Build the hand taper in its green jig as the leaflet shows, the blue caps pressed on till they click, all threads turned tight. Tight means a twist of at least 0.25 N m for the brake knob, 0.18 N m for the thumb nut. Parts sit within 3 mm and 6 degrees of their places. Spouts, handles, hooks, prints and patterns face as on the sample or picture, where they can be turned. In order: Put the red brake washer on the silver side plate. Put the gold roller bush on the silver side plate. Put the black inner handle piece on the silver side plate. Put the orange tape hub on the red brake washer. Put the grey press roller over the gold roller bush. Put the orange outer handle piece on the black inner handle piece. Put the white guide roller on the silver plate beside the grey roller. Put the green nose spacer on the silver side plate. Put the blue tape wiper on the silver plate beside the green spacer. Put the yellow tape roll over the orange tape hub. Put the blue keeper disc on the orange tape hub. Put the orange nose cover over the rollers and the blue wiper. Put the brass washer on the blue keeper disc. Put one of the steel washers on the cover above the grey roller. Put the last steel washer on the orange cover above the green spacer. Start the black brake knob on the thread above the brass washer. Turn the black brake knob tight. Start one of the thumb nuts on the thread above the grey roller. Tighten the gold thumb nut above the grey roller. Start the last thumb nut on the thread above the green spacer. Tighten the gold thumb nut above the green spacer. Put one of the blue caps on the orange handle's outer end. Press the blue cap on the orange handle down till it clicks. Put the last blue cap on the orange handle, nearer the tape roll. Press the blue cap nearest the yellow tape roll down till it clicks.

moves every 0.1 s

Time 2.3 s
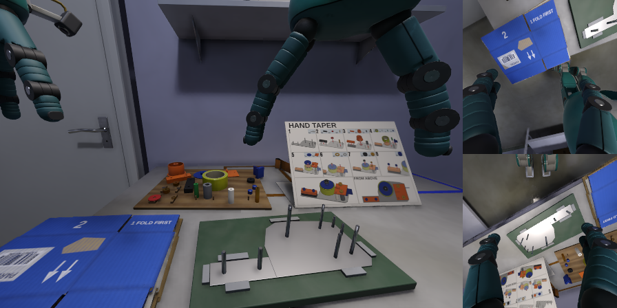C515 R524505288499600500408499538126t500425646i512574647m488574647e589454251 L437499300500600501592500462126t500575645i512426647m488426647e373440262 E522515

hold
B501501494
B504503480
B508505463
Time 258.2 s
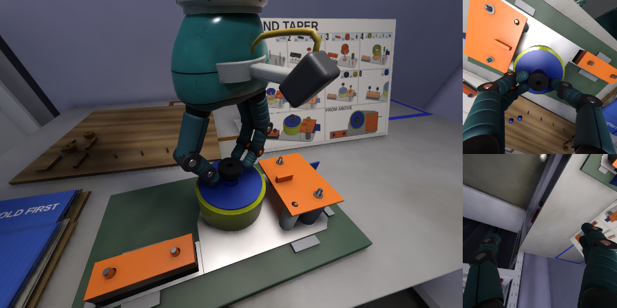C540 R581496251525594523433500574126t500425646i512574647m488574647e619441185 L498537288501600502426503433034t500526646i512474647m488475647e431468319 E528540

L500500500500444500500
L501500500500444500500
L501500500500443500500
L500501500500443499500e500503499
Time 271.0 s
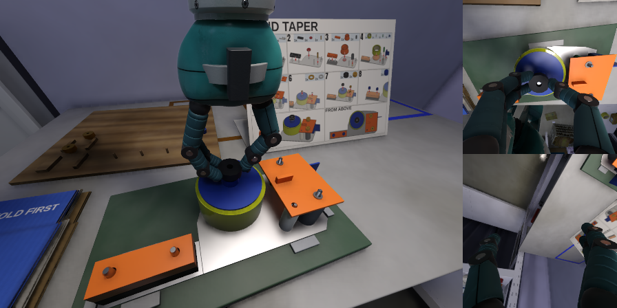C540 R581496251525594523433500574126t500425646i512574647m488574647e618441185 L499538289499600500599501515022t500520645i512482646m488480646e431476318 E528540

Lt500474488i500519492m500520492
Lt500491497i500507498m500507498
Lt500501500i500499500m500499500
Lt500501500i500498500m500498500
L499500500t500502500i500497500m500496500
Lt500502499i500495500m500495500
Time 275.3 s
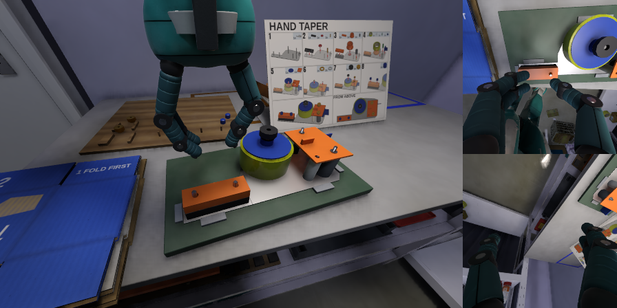C540 R582494255525594523433500574126t500425646i512574647m488574647e619439189 L494529297500600500598500521032t500525645i512476646m488476646e421469321 E528540

L460509529500484500500t500499500i500501500m500502500
L456510533500482500500m500499501
L455510534500482500500t500503501i500499501m500498501
L455510534500482500500m500498500
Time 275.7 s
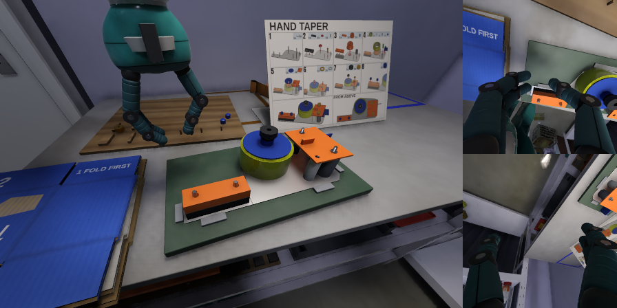C540 R582494255525594523433500574126t500425646i512574647m488574647e619439189 L473533312500600499588500547028t500523645i512478646m488478647e399466313 E528540

L455510534500482500500
L455510535500482500500
L455510535500482500500e474484479
L455510534501482500500
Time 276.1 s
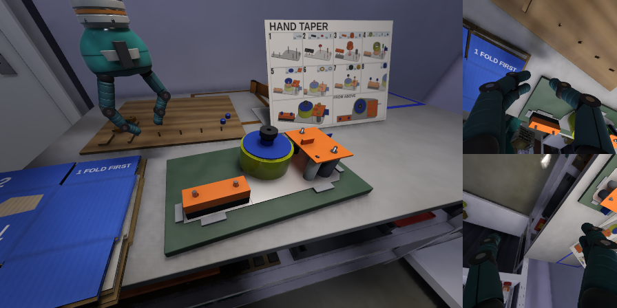C540 R582494255525594523433500574126t500425646i512574647m488574647e619439189 L453538327500600499573500569029t500524645i512477647m488477646e385460303 E528540

L455510535501482500500
L455511535500482500500
L455510535500482500500
L456511534500483500500
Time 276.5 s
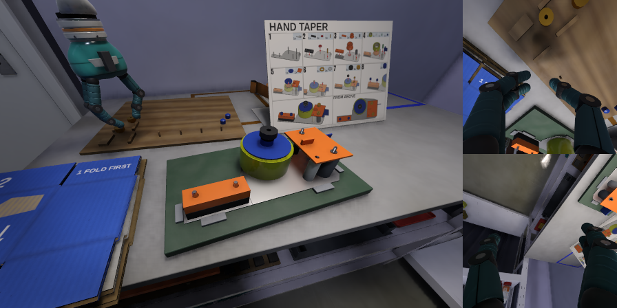C540 R585491249525594523433500574126t500425646i512574647m488574647e622437183 L436540336501600499551500586029t500524645i512477647m488477646e382454292 E528540

L458512532500484500500
L465512526500486500500
L474513520501489500500
L484513513501493501500
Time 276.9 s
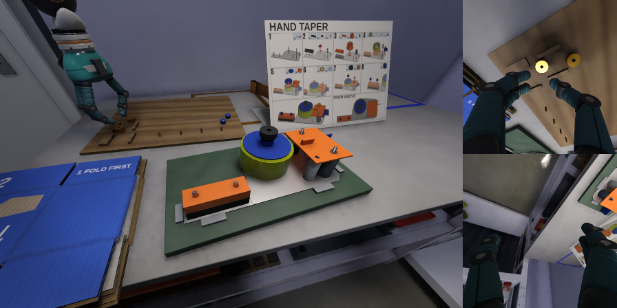C540 R585491249525594523433500574126t500425646i512574647m488574647e622437182 L422544347501600499534500594029t500524645i512477647m488477646e381456291 E528540

L492511506
L497506502500499500500
hold
hold
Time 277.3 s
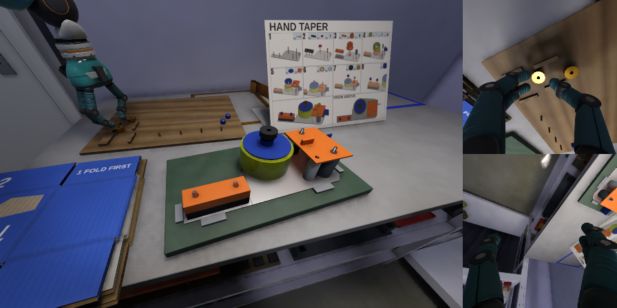C540 R585491249525594523433500574126t500425646i512574647m488574647e622437183 L418548349501600500530500596029t500524645i512477647m488477646e381458292 E528540

hold
L501505500
L501510500
L501512499
L500510500
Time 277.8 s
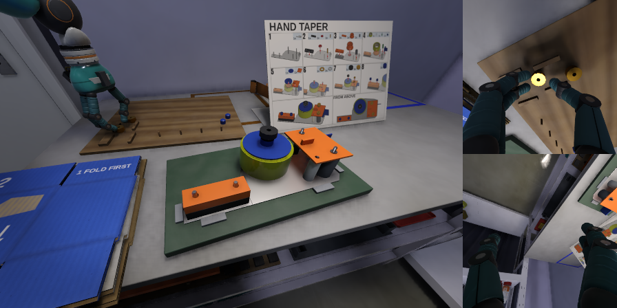C540 R585491249525594523433500574126t500425646i512574647m488574647e622437183 L418551349501600500530500596029t500524645i512477647m488477646e382460292 E528540

L500506500
hold
hold
Lt500496500i500504500m500504500
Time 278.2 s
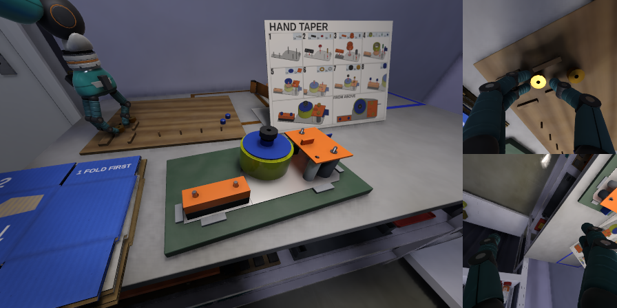C540 R585491249525594523433500574126t500425646i512574647m488574647e622437183 L419553349501600500530500596029t500524645i512478647m488477646e382461293 E528540

Lt500495500i500505500m500505500
Lt500495500i500505500
Lt500495500i500505500m500505500
Lt500495500i500505500m500505500
Lt500500499i500501500m500502500
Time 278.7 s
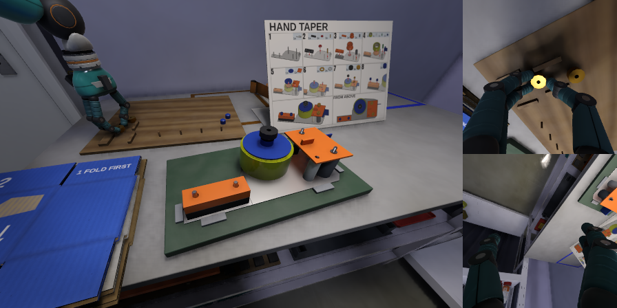C540 R585491249525594523433500574126t500425646i512574647m488574647e622437183 L419553349501600500530500595018t500518646i512482647m488483647e382461293 E528540

Lt500495498i500504498m500503499
Lt500490496i500508497m500506497
Lt500486495i500510496m500509496
L500495500
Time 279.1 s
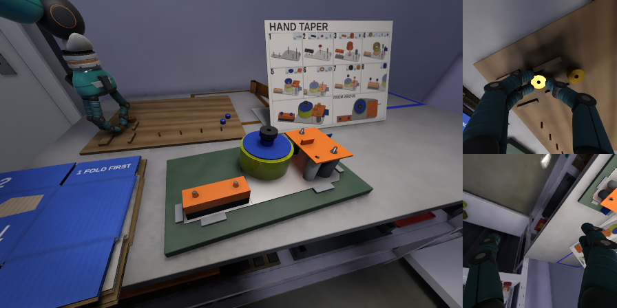C540 R585491249525594523433500574126t500425646i512574647m488574647e622437183 L419553349501600500530500595016t500517645i512483647m488484646e382461293 E528540

L500490500i500511496
L500481500
L501474500
L510471497500497500500
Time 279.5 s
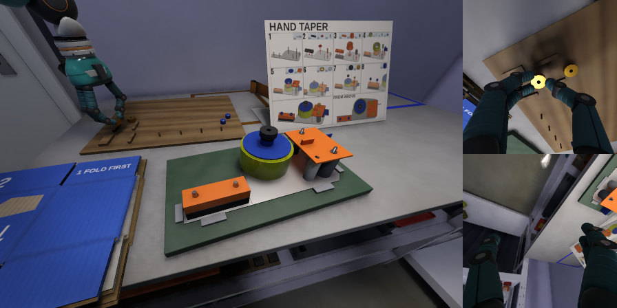C540 R585491249525594523433500574126t500425646i512574647m488574647e622437183 L419545349501600500530500596016t500517645i512484646m488484646e381457291 E528540

L522473492500493500500
L536478487499488500500
L545484483499485501500e510498510
L552488482499483501500
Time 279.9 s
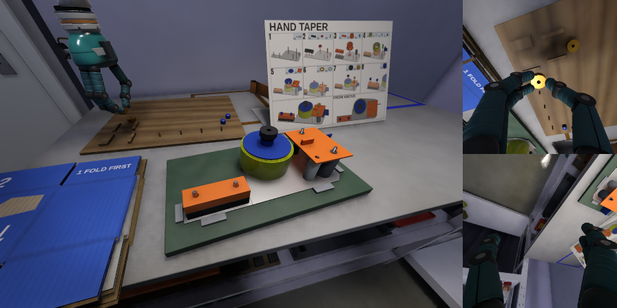C540 R585491249525594523433500574126t500425646i512574647m488574647e622437183 L430537345501600500517500599016t500517645i512484646m488484646e383454293 E528540

L555489481499482500500
L555489481500482500500
L555489481500482500500
L556489481500482500500
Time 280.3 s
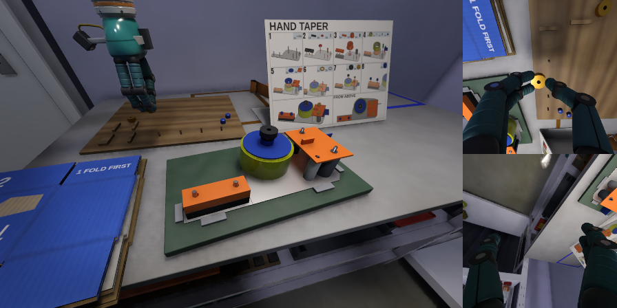C540 R582494255525594523433500574126t500425646i512574647m488574647e619439189 L454534341500600500487500599016t500517645i512484646m488484646e389461307 E528540

L556489481499481500500
L555489481499481500500e538506522
L555489481500482500500e542504520
L555489481500482500500
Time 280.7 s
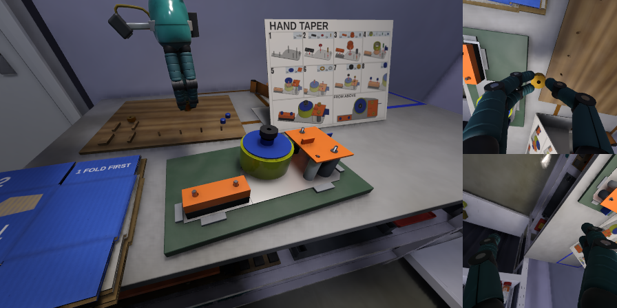C540 R582494255525594523433500574126t500425646i512574647m488574647e619439189 L475529334500600500464500593016t500517645i512484646m488484646e405464316 E528540

L555489481500481500500
L555490481499482500500
L556489481499482499500
L556489481500482499500
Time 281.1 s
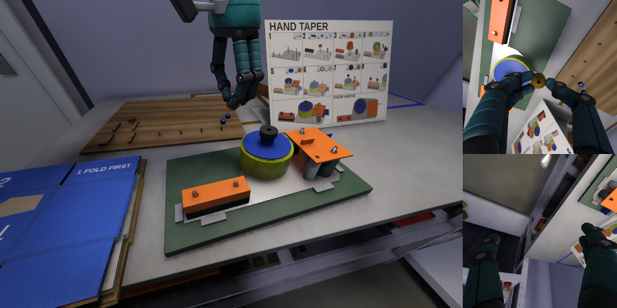C540 R582494255525594523433500574126t500425646i512574647m488574647e619440189 L500525326501600500440501580016t500517645i512484646m488484646e428466322 E528540

L555490481500482500500
L555489481500481500500
L555489481500481500500
L554491482500482500500
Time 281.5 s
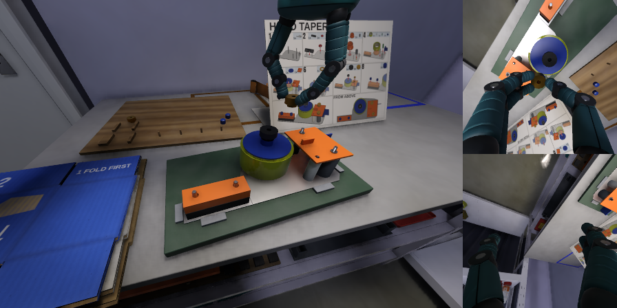C540 R582494255525594523433500574126t500425646i512574647m488574647e619440189 L527520317501600500418501558016t500517645i512484646m488484646e452465321 E528540

L550495483500484500500
L540505486500487499500
L528516490500491499500
L514525496
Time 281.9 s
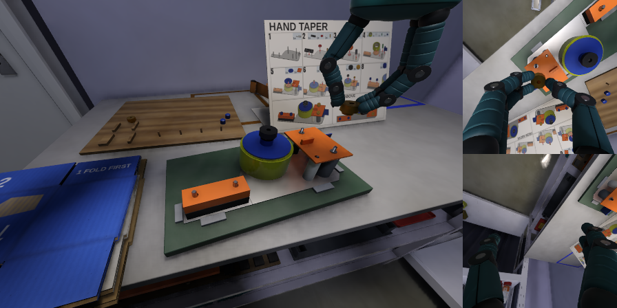C540 R582494255525594523433500574126t500425646i512574647m488574647e619440189 L544521311501600500409501541016t500517645i512484646m488484646e470466316 E528540

L504529499
L500524500
L500516500
L500507500
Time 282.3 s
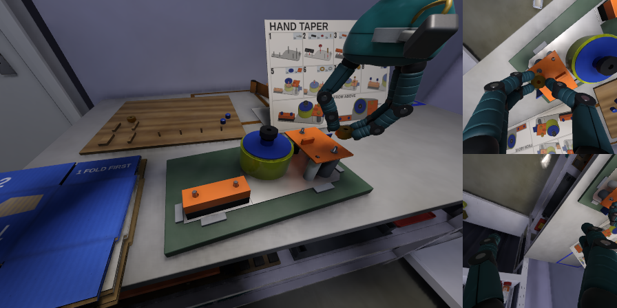C540 R582494255525594523433500574126t500425646i512574647m488574647e619439189 L546531310501600500408501540016t500517645i512484646m488484646e471472315 E528540

hold
L500499500500499500500
hold
hold
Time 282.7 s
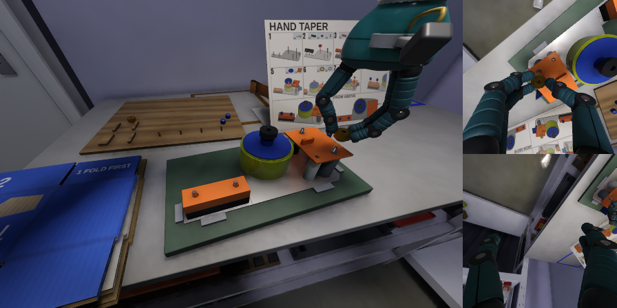C540 R582494255525594523433500574126t500425646i512574647m488574647e619440189 L546532310501600500408501539016t500517645i512484646m488484646e471472315 E528540

L500502499501500502500
L500505499502500504500
L500507499502500504500
L500507500502500504500
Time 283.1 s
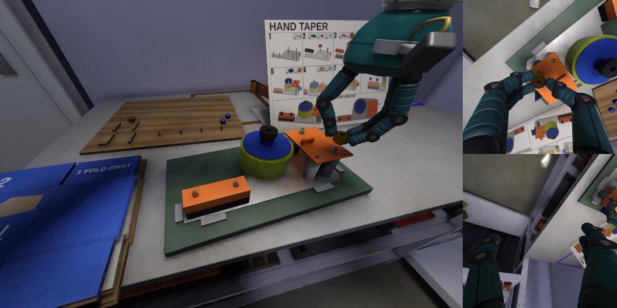C540 R582494255525594523433500574126t500425646i512574647m488574647e619440189 L546534310497600502408496539016t500517645i512484646m488484646e473472313 E528540

L500506500502500503500
L500504500
L500504500
L500504500
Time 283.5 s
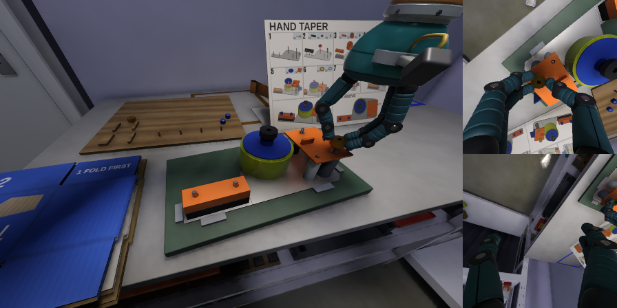C540 R582494255525594523433500574126t500425646i512574647m488574647e619440189 L546536310494600503408493539016t500517645i512484646m488484646e475473313 E528540

L500504500
L500504500
hold
hold
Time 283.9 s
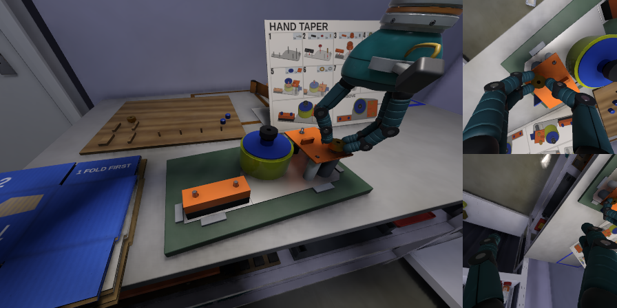C540 R582494255525594523433500574126t500425646i512574647m488574647e619440189 L546538310494600503408493539016t500517645i512484646m488484646e475473312 E528540

L500501500500511500500
L500501499500524500500
L500500499500537500500t500487495m500507499
L500500499500548501500
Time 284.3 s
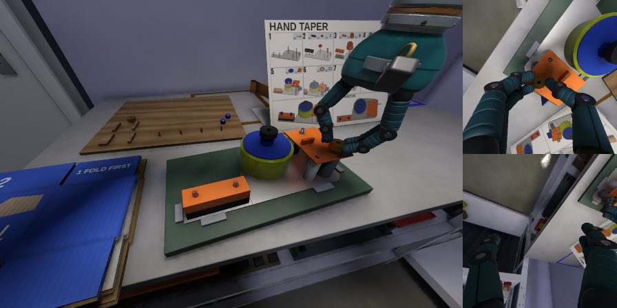C540 R582494255525594523433500574126t500425646i512574647m488574647e619440189 L546538310495600505425493566016t500517645i512484646m488484646e474473313 E528540

L500501499500553501500
L500501499500555500500
L499501499500556500500
L499501499501557501500
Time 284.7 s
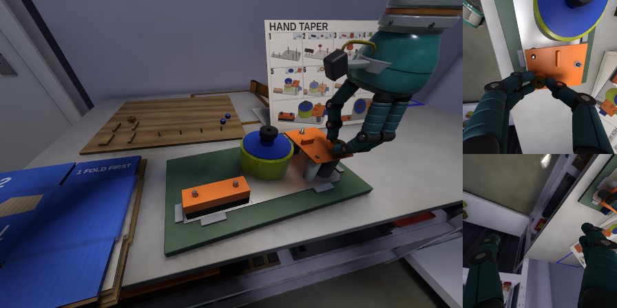C540 R582494255525594523433500574126t500425646i512574647m488574647e619440189 L546538310500600508496492600015t500517645i512484646m488485646e472471314 E528540

L499501498501557501500
L498501498500557501500
L498501499500557501500
L498501499500556501500
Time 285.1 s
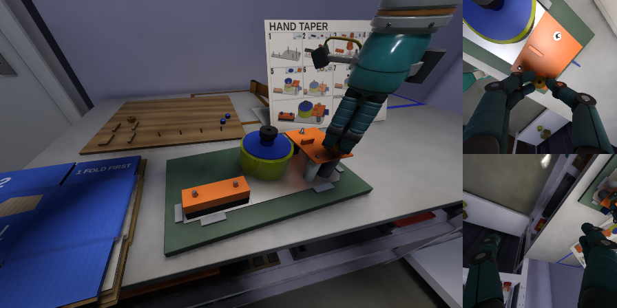C540 R582494255525594523433500574126t500425646i512574647m488574647e619440189 L546538310505600507573492568015t500518646i512484646m488486646e470470315 E528540

L498501499500556500500
L498501499500557500500
L498501499500556501500
L498501499500556501500
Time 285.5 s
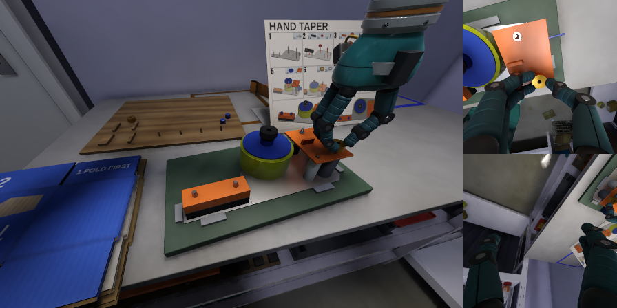C540 R582494255525594523433500574126t500425646i512574647m488574647e619440189 L546538310508600502599492492015t500518646i512484646m488486646e468470316 E528540

L498501500500557501500t500486494i500509497m500505498
L497501500500557501500
L497500500501557501500
L498500500501556501500
